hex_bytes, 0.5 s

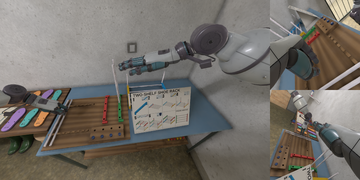R 49 264 339, -28 96 6, -94 -28 21, 35, tips 73 128 92, 37 177 119, 6 190 126. L -528 577 370, 6 99 16, -100 7 -6, 12, tips 21 -42 153, 30 -74 155, 6 -74 155. Base. Head -7 43. Camera 691, 0 69 73, 100 0 0

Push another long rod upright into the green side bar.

800800800800800800B548008008008008008008008008008CA9F19E07389B5744E6B800800800800800800800800800800800800800800
